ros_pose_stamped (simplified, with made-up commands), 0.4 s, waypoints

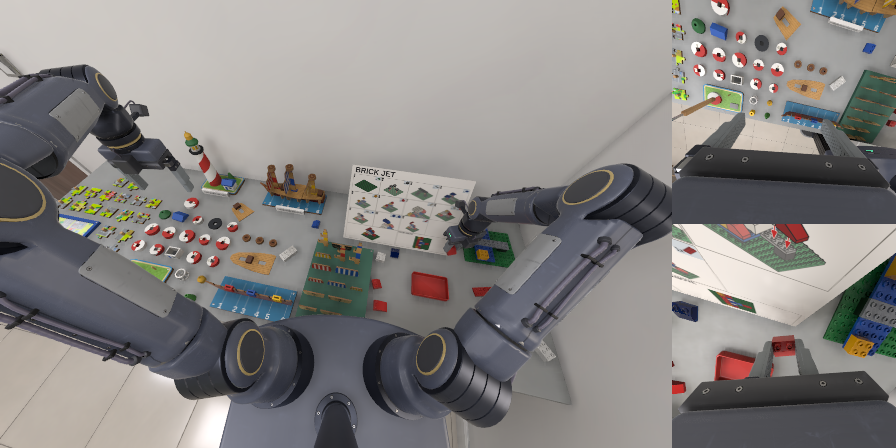R 455 -392 88, 0 0 -100, 24 -97 0, 31. L 415 454 398, 0 0 -100, 0 -100 0, 110. Base. Camera 44 4 806, 56 3 -83, 6 -100 0
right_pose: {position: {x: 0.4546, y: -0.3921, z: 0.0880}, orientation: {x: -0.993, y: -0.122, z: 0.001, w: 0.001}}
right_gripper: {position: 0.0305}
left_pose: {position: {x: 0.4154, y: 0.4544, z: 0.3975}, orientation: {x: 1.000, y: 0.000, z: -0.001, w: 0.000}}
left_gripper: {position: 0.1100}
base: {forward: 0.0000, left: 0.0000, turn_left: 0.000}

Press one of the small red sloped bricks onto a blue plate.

right_pose: {position: {x: 0.4865, y: -0.4670, z: 0.0965}, orientation: {x: -0.940, y: -0.342, z: -0.001, w: -0.002}}
right_gripper: {position: 0.0000}
left_pose: {position: {x: 0.4156, y: 0.4541, z: 0.3975}, orientation: {x: 1.000, y: 0.000, z: -0.001, w: 0.000}}
base: {forward: 0.0001, left: 0.0002, turn_left: 0.000}
